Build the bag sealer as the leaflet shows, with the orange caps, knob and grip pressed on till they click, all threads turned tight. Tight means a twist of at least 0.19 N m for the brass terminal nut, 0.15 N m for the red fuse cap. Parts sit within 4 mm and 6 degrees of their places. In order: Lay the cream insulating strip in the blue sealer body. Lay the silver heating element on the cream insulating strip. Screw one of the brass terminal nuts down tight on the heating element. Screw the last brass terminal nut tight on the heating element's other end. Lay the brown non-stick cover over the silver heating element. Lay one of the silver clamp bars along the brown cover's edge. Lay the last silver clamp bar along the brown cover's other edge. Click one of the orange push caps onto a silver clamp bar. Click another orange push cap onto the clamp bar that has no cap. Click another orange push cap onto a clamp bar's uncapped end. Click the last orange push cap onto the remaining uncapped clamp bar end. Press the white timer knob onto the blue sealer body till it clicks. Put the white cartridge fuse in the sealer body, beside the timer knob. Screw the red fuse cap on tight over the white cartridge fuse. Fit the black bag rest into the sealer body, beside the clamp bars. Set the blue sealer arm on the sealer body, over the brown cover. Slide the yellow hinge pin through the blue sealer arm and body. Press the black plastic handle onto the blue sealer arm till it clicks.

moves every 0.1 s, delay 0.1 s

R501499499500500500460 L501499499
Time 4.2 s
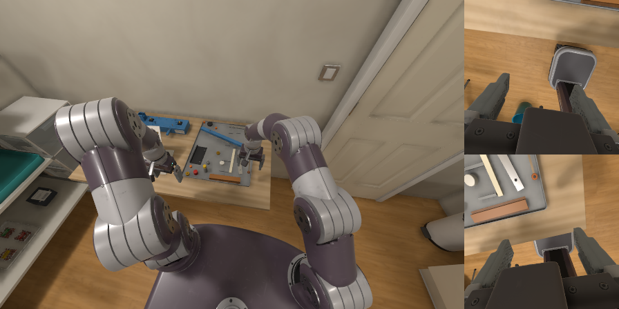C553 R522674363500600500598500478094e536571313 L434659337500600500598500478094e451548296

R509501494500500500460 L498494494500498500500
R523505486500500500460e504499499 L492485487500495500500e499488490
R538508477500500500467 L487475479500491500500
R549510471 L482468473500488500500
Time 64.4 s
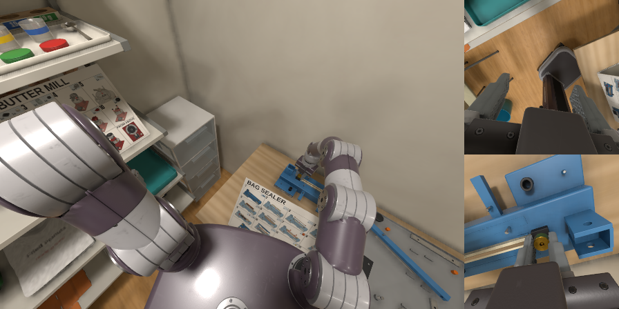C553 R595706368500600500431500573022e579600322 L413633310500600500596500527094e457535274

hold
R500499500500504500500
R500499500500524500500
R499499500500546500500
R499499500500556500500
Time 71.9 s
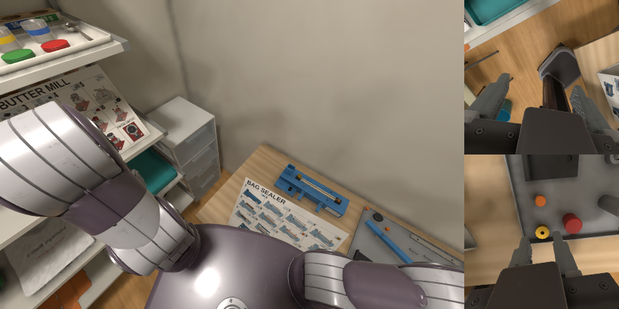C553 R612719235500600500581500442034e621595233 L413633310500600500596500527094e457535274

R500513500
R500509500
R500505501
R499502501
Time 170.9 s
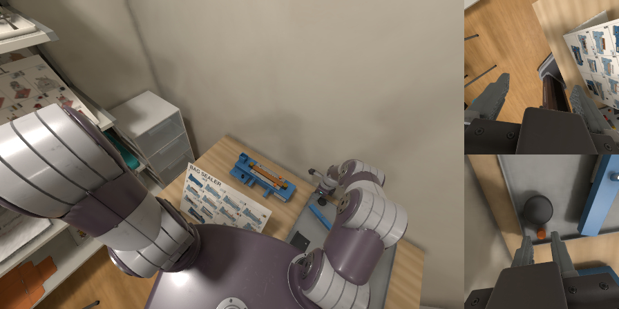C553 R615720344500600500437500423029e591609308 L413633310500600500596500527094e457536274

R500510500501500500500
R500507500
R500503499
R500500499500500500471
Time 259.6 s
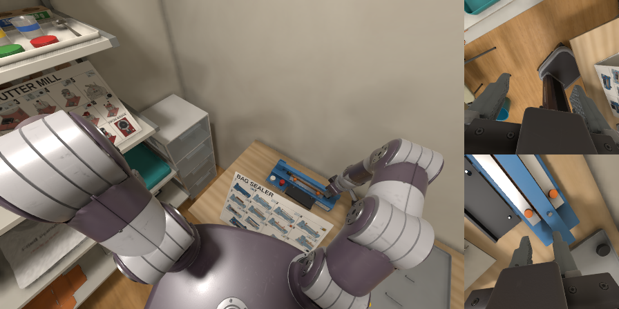C553 R622693331513598517593482532034e594575297 L413633310500600500596500527094e457537273

R531504447510523491500e520496474
R528504449511524492500e520500473
R524503454512527493500e517504475
R521502459512528493500
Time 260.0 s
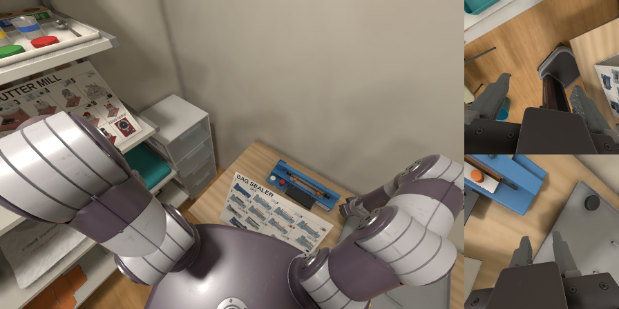C553 R634695310532592525595469493034e602575285 L413633310500600500596500527094e457538273

R519502459512528493500
R518502458513528493500
R517502458514528493500
R516502457514528493500
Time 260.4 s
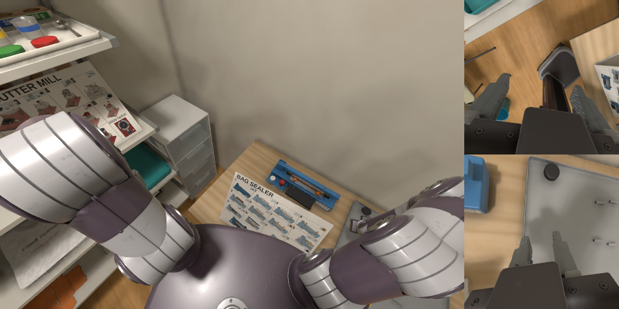C553 R642696292551582525579467449034e608580275 L413633310500600500596500527094e458538273

R515502456513527492500
R515502454513527491500
R514502451514528491500
R513503448514528491500
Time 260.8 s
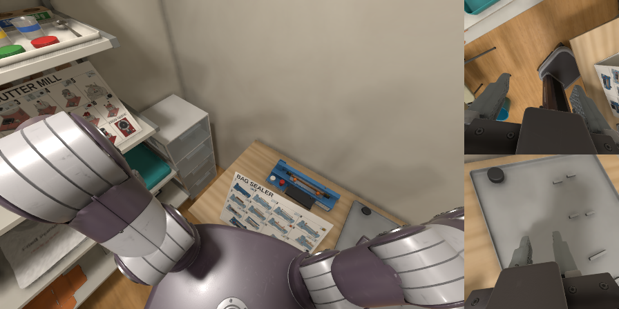C553 R649697273568571517548474416034e612587263 L413633310500600500596500527094e457538273

R513503445513527490500
R512503442512527490500
R511504438512528490500
R510506438511526490500
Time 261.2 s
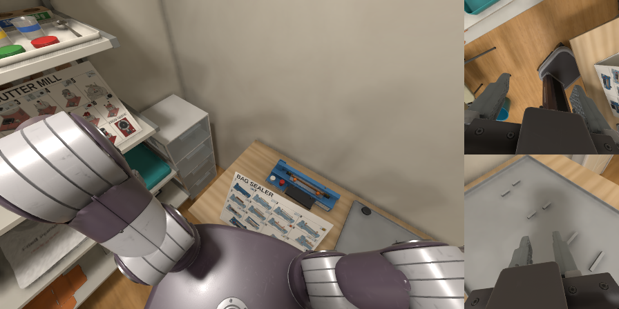C553 R654698248581559500508489401034e615596248 L413633310500600500596500527094e457538273

R508508441509523490500
R505509456506518492500
R502510471503512495500
R501507486501506498500
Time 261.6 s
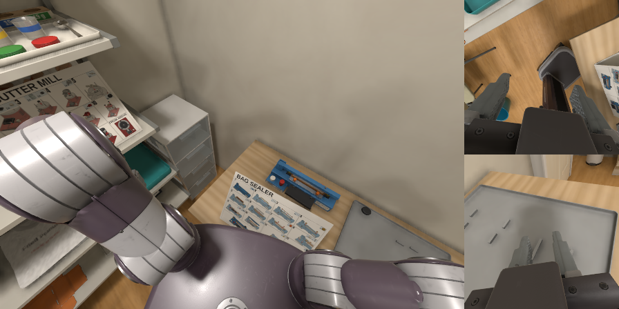C553 R657702229585550484481500402034e615605237 L413633310500600500596500527094e457538274

R500502496500502499500
hold
hold
hold
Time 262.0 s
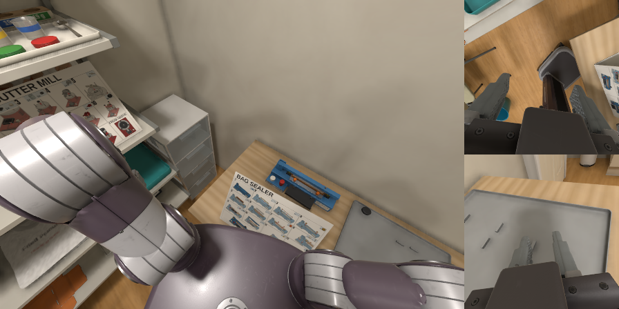C553 R657703227585550482480500402034e615606236 L413633310500600500596500527094e457538274

hold
R500500501
hold
hold
R499499501
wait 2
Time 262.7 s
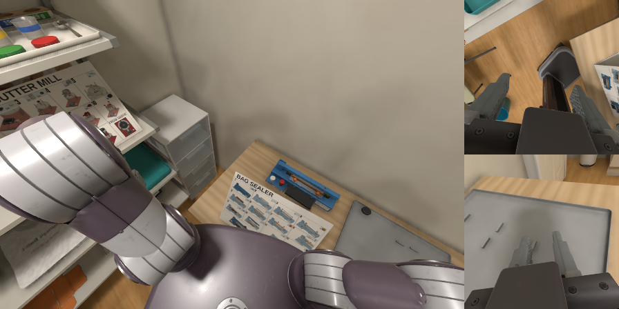C553 R657703228585550482480500402034e615606236 L413633310500600500596500527094e457538274

B500504500
B500516500
B500531500
B500543500
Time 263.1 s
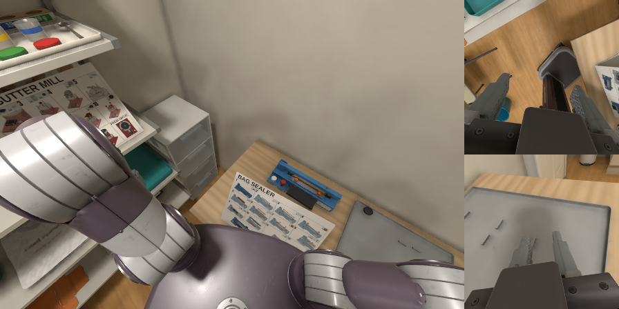C553 R655704228585550482480500402034e612606237 L412633310499600500596501527094e454538275

B500551500
B500554499
B500549499
B500539500
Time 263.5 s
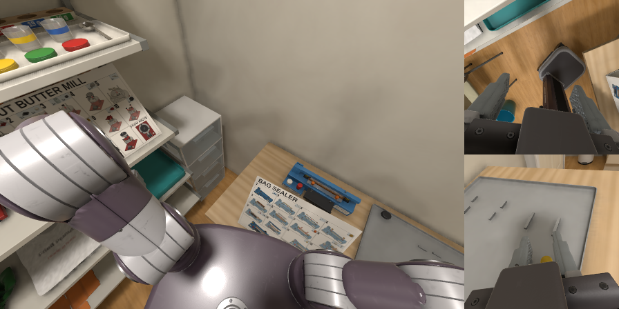C553 R658702227585549482479500402034e616607236 L414634310500600500596500527094e459537273

B500524500
hold
hold
R508511498 B500500500
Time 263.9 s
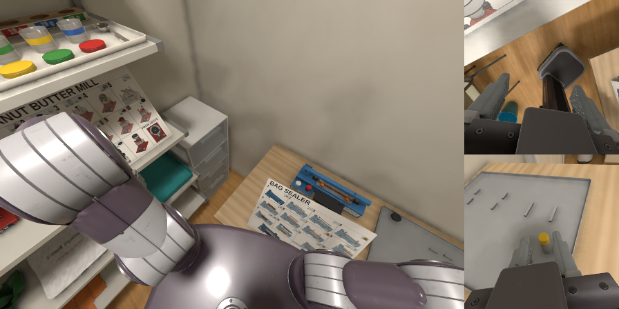C553 R658703227585549482479500402034e616607236 L414633310500600500596500527094e459537273

R511518497
R511515498
R511509498
R511507498500500501500
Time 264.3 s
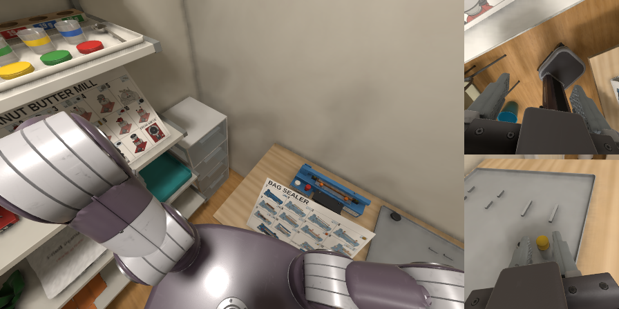C553 R663709226585549482480500402034e617613236 L413633310500600500596500527094e458538273

R508505499
R504502500
R500500500500500500466
hold
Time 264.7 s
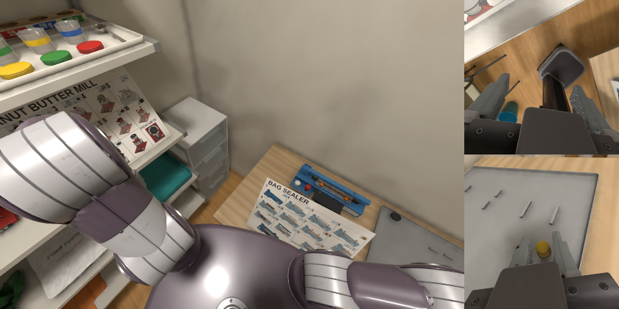C553 R665711226585550482480500402029e617614236 L413633310500600500596500527094e457538274

hold
hold
R499497501
R499490501
R499479500
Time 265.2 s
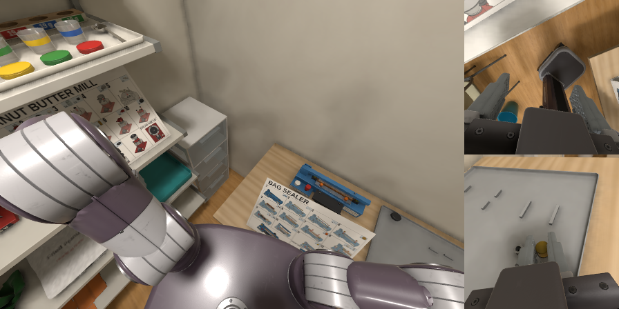C553 R665710226584550482479499402020e616612236 L413633310500600500596500527094e457537274

R500465500
R500452501500499499500
R501442504496496501500
R502440509490491503500
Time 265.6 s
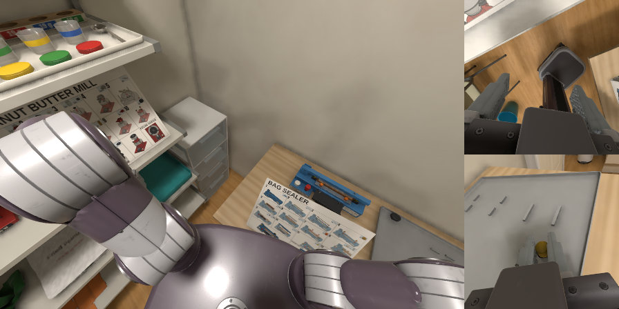C553 R665691226584551482482496402018e613593237 L413633310500600500596500527094e457538274

R504443522487485505500
R506450536485481505500
R508465549484477505500
R509480556483475505500
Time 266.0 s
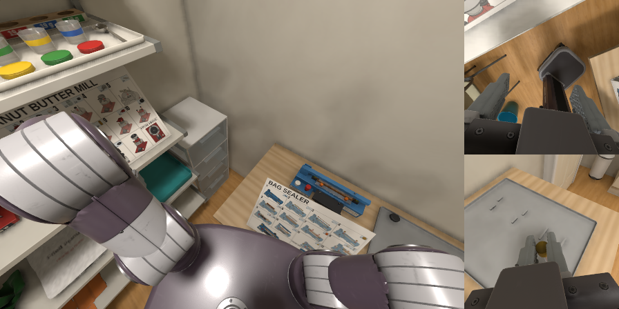C553 R667670241583555493509474404018e606572246 L413633310500600500596500527094e458538274

R508492557483474504500
R505500557483473503500
R503504555482473502500
R501506552482473502500
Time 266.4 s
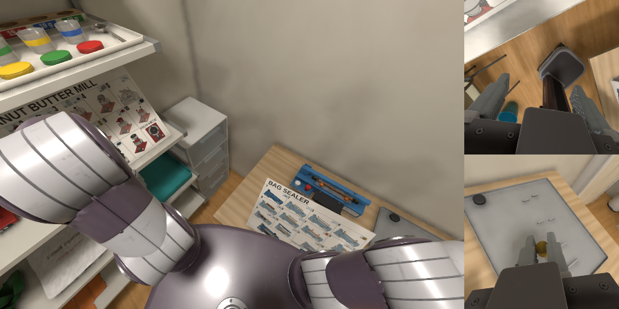C553 R669669264580559509544452424018e605569257 L413633310500600500596500527094e457538273

R499508551481473501500
R496508549481473500500
R494508548481473500500
R493507545482474499500
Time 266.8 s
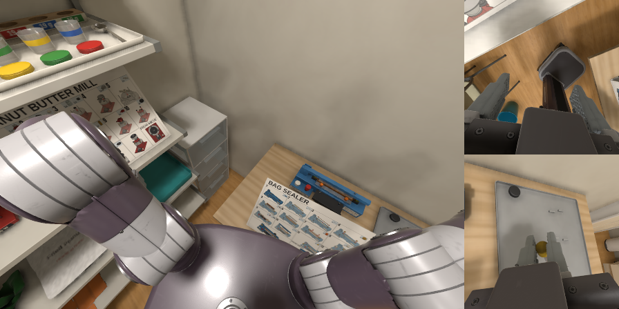C553 R668673285573564522567436463018e606571266 L413633310500600500596500527094e457538273

R490507543483474498500
R487507542482473498500
R485507541482473497500
R483507540483473497500
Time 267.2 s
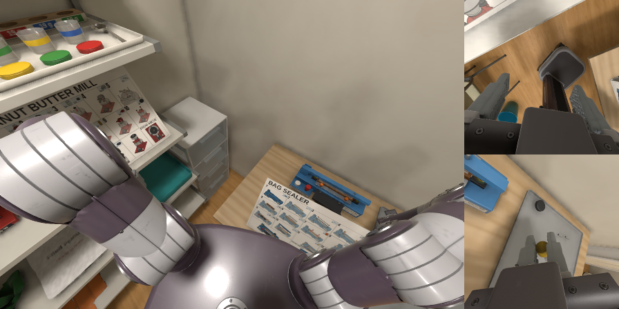C553 R663676304565569531570429509018e604572275 L413633310500600500596500527094e457538273

R480507538484473496500
R477507536484473496500
R475507535484473495500
R473506533485473495500
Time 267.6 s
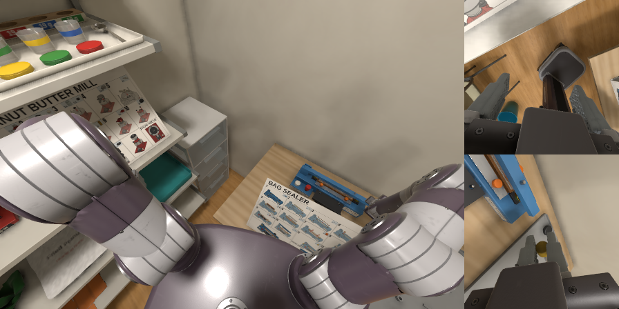C553 R654680319556574537553433552018e601573283 L413633310500600500596500527094e457538273

R469507532486472494500
R467507530487472494500
R465507529487472494500
R463507529488472494500
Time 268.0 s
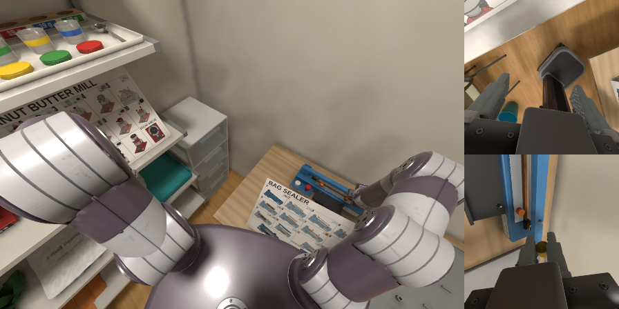C553 R640683333547577543518444581018e596574291 L413633310500600500596500527094e458538273

R460507528488472494500
R457507527489471494500
R454508526490471493500
R452509526491471493500
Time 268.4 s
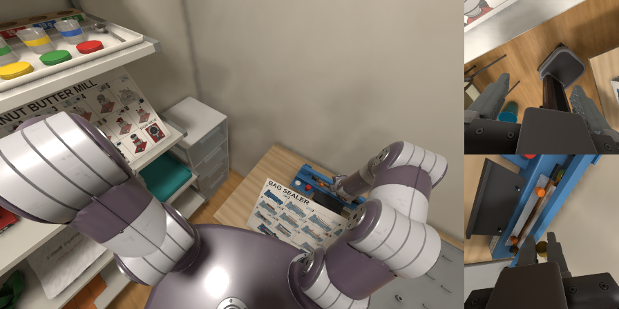C553 R622687345536581546476460588018e588575299 L413633310500600500596500527094e458538273

R449512526491470493500
R448516525492471494500
R450523523493472494500
R456528519494475494500
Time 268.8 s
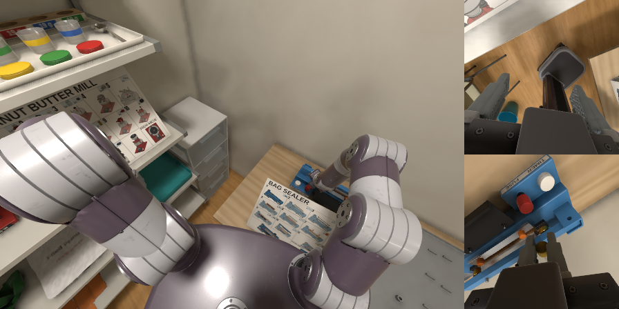C553 R600694356524584548437476574018e578580308 L413633310500600500596500527094e458538273

R471528512496482496500
R486524505498489497500
R495513500
R499504499500499500500
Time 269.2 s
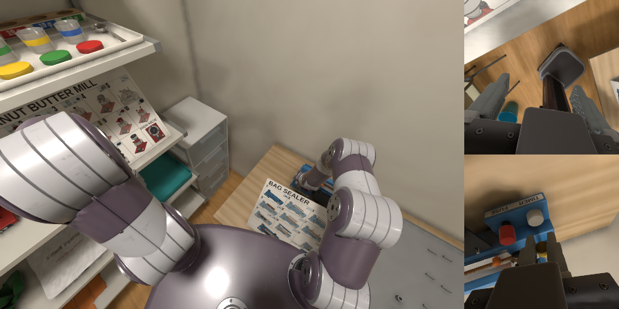C553 R592704360520585549423482562018e575589313 L413634310500600500596500527094e458537273

R500499499
hold
hold
hold
hold
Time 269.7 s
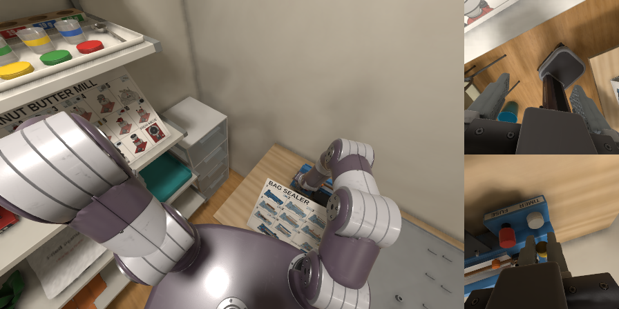C553 R592704360519585549423482562018e575589313 L413634310500600500596500527094e458537273

hold
R501499498
hold
R500499499
hold
R499499500499500501500
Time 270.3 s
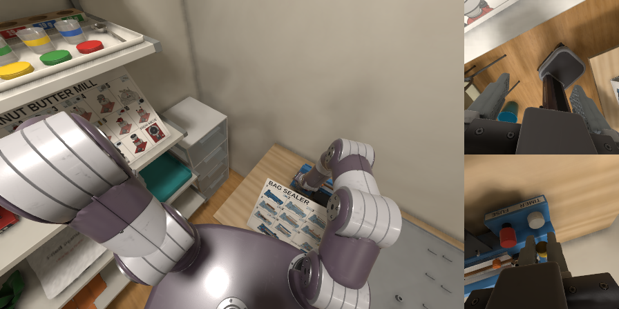C553 R592704360519585549423482562018e575589313 L413634310500600500596500527094e458537273

R497498500497500503500
R496498500496500503500
hold
hold
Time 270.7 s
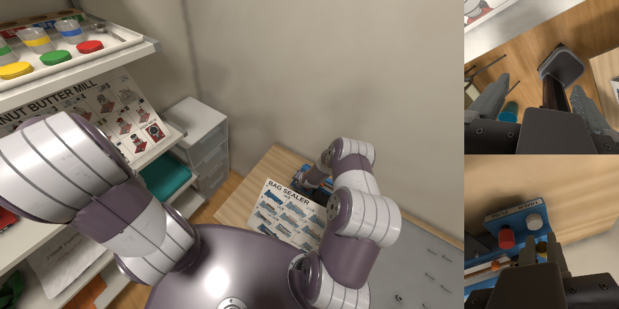C553 R591704360517588545424482562018e575588313 L413634310500600500596500527094e458537273

hold
R504500504501500500500
R507500509
R509500510501501499500
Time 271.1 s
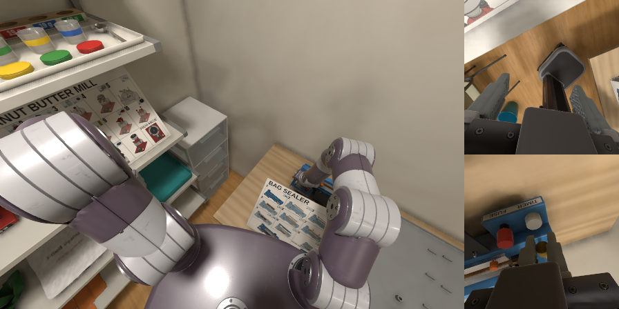C553 R593704362517587546424482562018e576589313 L413634310500600500596500527094e458537273

R509500509
R509499510
R509498510
R509498510
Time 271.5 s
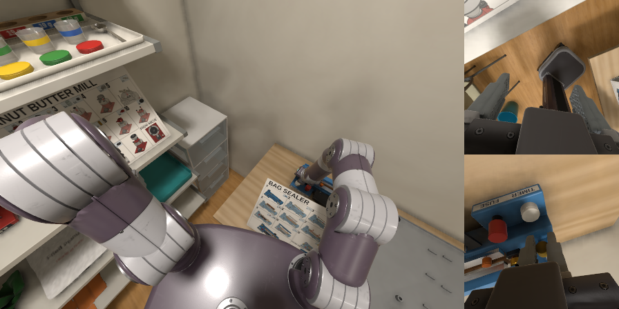C553 R597704367518587546424482563018e577591314 L413634310500600500596500527094e458537273

R508499510
R508499510
R508499509
R505498505
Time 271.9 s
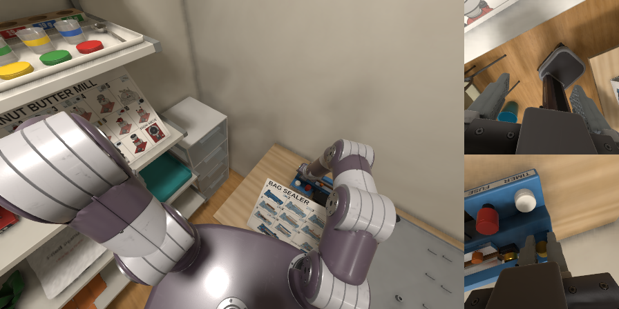C553 R600704371518587546424483563018e579593315 L413634310500600500596500527094e458537273

R502498501
R502498500501500500500
hold
hold
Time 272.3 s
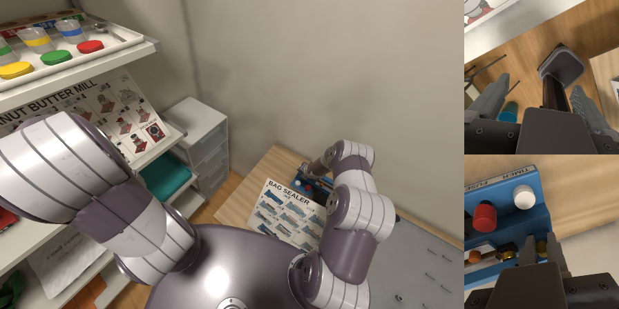C553 R601704372517587546424482562018e579593315 L413634310500600500596500527094e458537273

R501499500500500500510
R501499500500500500509
hold
R501499501
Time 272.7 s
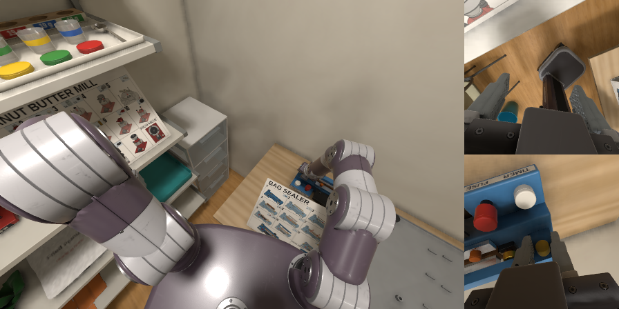C553 R601704372517587545424482562028e579593315 L413634310500600500596500527094e458538273

R500498499501501500500
R496494492501503501500
R492492485500505502500
R494493488e499488502 Le500501500
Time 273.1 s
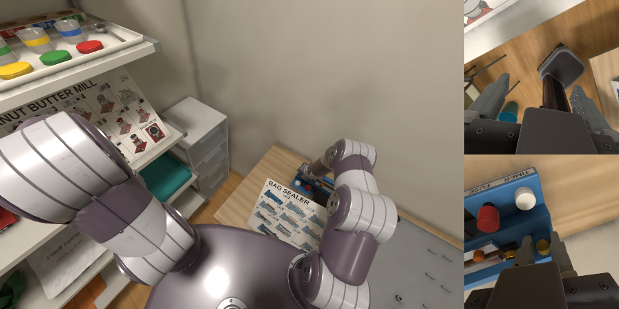C553 R599702368517587545427481565027e578590314 L413634310500600500596500527094e458538273

R497497494500501501500e503492508 Le500502500
Re504496509 Le500501500
hold
Re502497507 Le500500500
